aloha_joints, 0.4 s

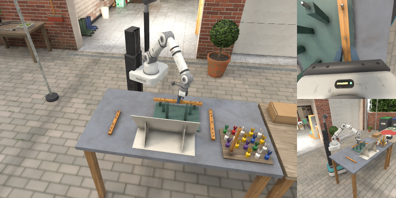R joints 33 39 89 -13 60 134, 511 -341 82, -22 -9 -97, -36 93 0, 23. Torso joints 422. Base. Camera 975 -1566 1126, -41 67 -62, 86 51 -1
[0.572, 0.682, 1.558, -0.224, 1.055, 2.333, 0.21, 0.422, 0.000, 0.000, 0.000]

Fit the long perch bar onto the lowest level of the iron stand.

[0.572, 0.705, 1.567, -0.227, 1.022, 2.340, 0.12, 0.422, 0.000, 0.000, 0.000]
